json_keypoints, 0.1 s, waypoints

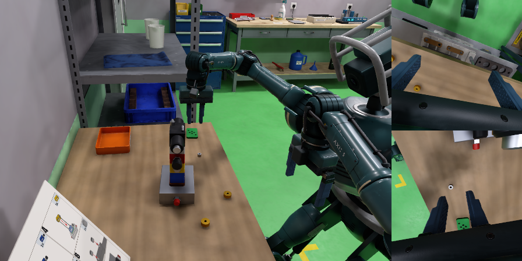R 441 -329 183, 0 0 -100, 99 -17 0, 30. L 290 94 188, 0 0 -100, 0 100 0, 110. Base. Camera 734 556 646, -28 -83 -48, -95 30 3
{"right": {"points": [440.4, -329.6, 303.2, 415.8, -325.3, 183.1, 465.5, -333.7, 183.2]}, "left": {"points": [289.5, 94.0, 307.7, 289.5, 159.1, 187.7, 289.5, 29.1, 187.7]}, "base": [0.0, 0.0, 0.000]}

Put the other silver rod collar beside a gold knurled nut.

{"right": {"points": [452.2, -316.8, 326.9, 427.5, -313.0, 206.9, 477.2, -322.2, 207.0]}, "left": {"points": [290.2, 93.9, 307.6, 290.1, 158.8, 187.6, 290.1, 28.8, 187.6]}, "base": [-0.7, 0.0, 0.000]}
